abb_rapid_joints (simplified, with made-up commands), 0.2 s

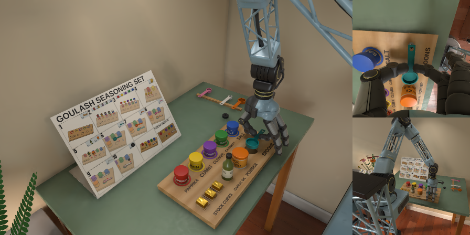R joints -12 47 -42 129 65 32 94, 499 -199 63, -3 0 -100, -100 -8 3, 8, tips 0 -18 158, 30 94 176, 0 14 161, -30 95 176. Torso joints 645. Camera 166 518 686, 60 -55 -58, -70 -72 -5
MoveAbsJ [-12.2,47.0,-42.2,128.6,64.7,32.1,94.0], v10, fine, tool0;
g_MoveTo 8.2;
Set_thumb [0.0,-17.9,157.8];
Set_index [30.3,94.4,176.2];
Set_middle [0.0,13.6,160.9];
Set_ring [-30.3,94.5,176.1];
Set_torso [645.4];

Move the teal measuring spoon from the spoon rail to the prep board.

MoveAbsJ [-12.4,47.1,-42.2,128.6,64.7,32.0,94.2], v10, fine, tool0;
g_MoveTo 0.0;
Set_thumb [0.0,-11.1,153.3];
Set_middle [0.0,2.7,154.8];
